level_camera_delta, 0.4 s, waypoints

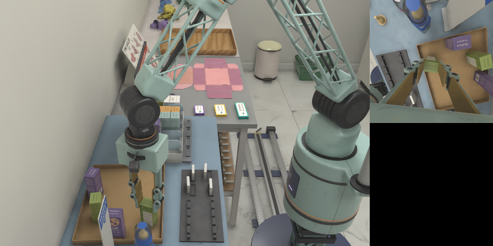R -110 810 764, 0 100 0, -94 0 35, 44. Camera 914, 0 56 83, 100 0 0

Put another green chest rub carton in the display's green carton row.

R504437515500499500497
